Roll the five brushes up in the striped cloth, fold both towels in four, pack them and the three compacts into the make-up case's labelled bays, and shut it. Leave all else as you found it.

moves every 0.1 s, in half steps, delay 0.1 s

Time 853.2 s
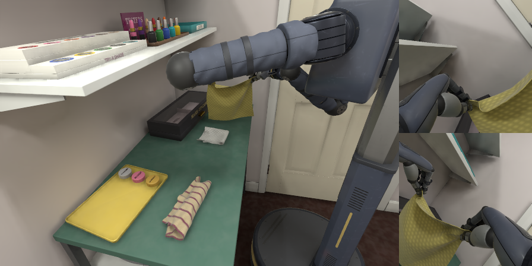C530 R559576505473576558468435569000t514545625i523552626m503550626r488547622l472549609e646600473 L509576513507577564492564424000t514462626i520450625m504451625r487453622l472451610e488533389

R499500484499506499500 L501500507500508500500
hold
hold
hold
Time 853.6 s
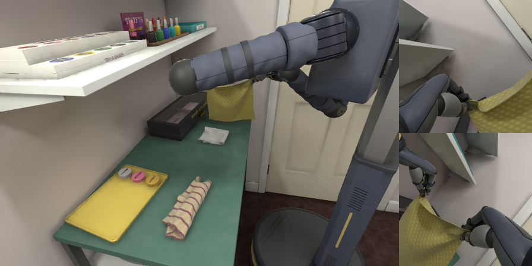C530 R559576501476577559471436571000t514545625i523552626m503550626r488547622l472549609e643600469 L509576514511577563487564424000t514462626i520450625m504451625r487453622l472451610e489537389

hold
hold
hold
hold
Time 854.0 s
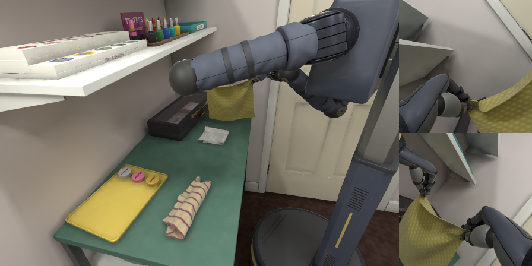C530 R559576501476577559471436571000t514545625i523552626m503550626r488547622l472549609e643600469 L509576514511577563487564424000t514462626i520450625m504451625r487453622l472451610e489537389

hold
hold
hold
hold
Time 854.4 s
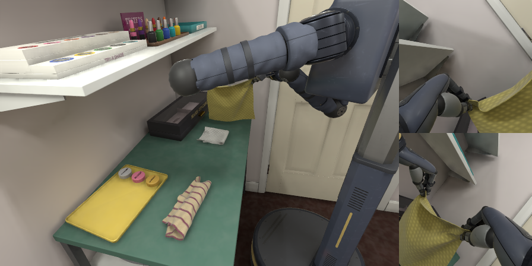C530 R559576501476577559471436571000t514545625i523552626m503550626r488547622l472549609e643600469 L509576514511577563487564424000t514462626i520450625m504451625r487453622l472451610e489537389

hold
hold
hold
hold
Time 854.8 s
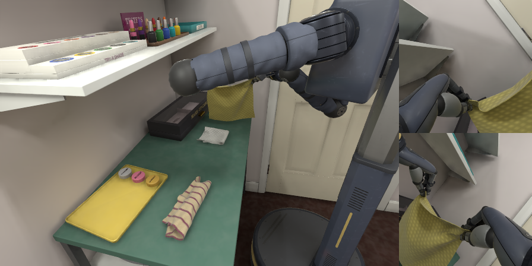C530 R559576501476577559471436571000t514545625i523552626m503550626r488547622l472549609e643600469 L509576514511577563487564424000t514462626i520450625m504451625r487453622l472451610e489537389

hold
hold
hold
hold
